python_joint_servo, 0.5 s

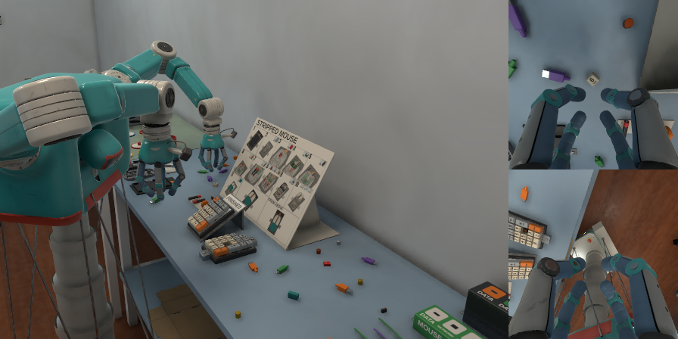R joints 105 66 -83 129 -70 81 69, 336 -185 262, 1 -1 -100, -97 -24 -1, 29, tips 0 -21 123, 22 0 123, 0 21 123, -21 0 123. L joints 59 99 -83 125 -96 59 34, 319 444 79, 1 0 -100, 99 -11 1, 29, tips 0 21 123, 21 0 123, 0 -22 123, -21 0 123. Torso joints 436. Base. Camera 660 -1132 702, -11 92 -37, 99 12 1
right.servo_j([1.831, 1.150, -1.450, 2.251, -1.230, 1.410, 1.197])
right.gripper.move(0.029)
right.move_thumb(0.000, -0.021, 0.123)
right.move_index(0.022, 0.000, 0.123)
right.move_middle(0.000, 0.021, 0.123)
right.move_ring(-0.021, 0.000, 0.123)
left.servo_j([1.029, 1.736, -1.454, 2.179, -1.669, 1.037, 0.591])
left.gripper.move(0.029)
left.move_thumb(0.000, 0.021, 0.123)
left.move_index(0.021, 0.000, 0.123)
left.move_middle(0.000, -0.022, 0.123)
left.move_ring(-0.021, 0.000, 0.123)
torso.move(0.436)
base.move(0.000, 0.000, 0.000)

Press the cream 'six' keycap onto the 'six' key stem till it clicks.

right.move_index(0.021, 0.000, 0.123)
right.move_middle(0.000, 0.022, 0.123)
left.servo_j([0.978, 1.679, -1.475, 2.125, -1.725, 0.987, 0.615])
left.move_index(0.021, 0.000, 0.124)
left.move_middle(0.000, -0.022, 0.124)
